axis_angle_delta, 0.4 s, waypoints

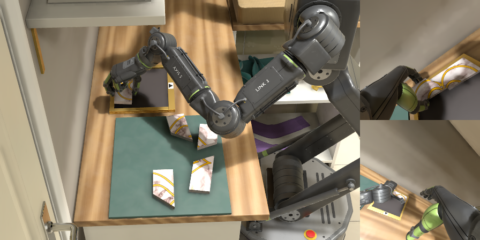R 425 19 367, 0 0 -100, 100 0 0, 96, tips 15 -12 123, 21 106 124, 4 106 125, -13 107 122, -28 104 102. L 586 145 41, 11 0 -99, -99 -13 -11, 49, tips 15 -14 124, 24 -78 125, 6 -78 126, -10 -43 56, -22 -42 50. Base. Camera 288 1382 1085, 7 -73 -68, -100 -9 -1

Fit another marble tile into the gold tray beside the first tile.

right position: 0.0 0.0 0.0; rotation: 0.76 -0.60 -0.25 0.1
left position: -0.2 -0.2 -0.2; gripper: 3.4; thumb: 0.1 -1.4 -0.2; index: -0.1 0.6 -0.1; middle: 0.0 0.9 -0.3; ring: 0.0 0.1 0.1; little: 0.1 0.1 0.1
base: 0.0 0.0 0.0
